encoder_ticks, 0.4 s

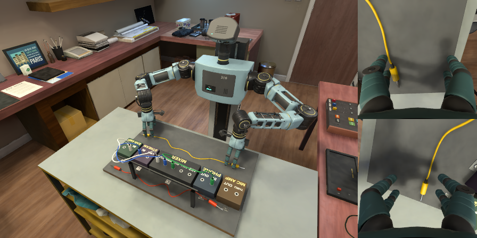R joints 68 55 -61 104 81 -104 17, 471 -259 55, -1 0 -100, 89 46 -1, 80, tips 19 -48 131, 19 48 131, -19 48 131, -19 -48 131. L joints 71 56 -69 115 82 -98 52, 434 217 33, 0 0 -100, -100 7 0, 112, tips 19 66 131, 19 -66 131, -19 -67 131, -19 66 131. Torso joints 572. Base. Camera 1132 319 777, -68 -40 -61, -48 88 -4
2826,2677,1359,3232,2968,865,2243,80,19,-48,131,19,48,131,-19,48,131,-19,-48,131,2855,2690,1261,3351,2983,927,2638,112,19,66,131,19,-66,131,-19,-67,131,-19,66,131,572,0,0,2048

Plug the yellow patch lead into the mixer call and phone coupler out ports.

2825,2677,1359,3232,2968,865,2243,80,19,-48,131,19,48,131,-19,48,132,-19,-48,132,2847,2711,1265,3387,2990,927,2654,112,19,66,131,19,-66,131,-19,-66,131,-19,66,131,572,0,0,2048
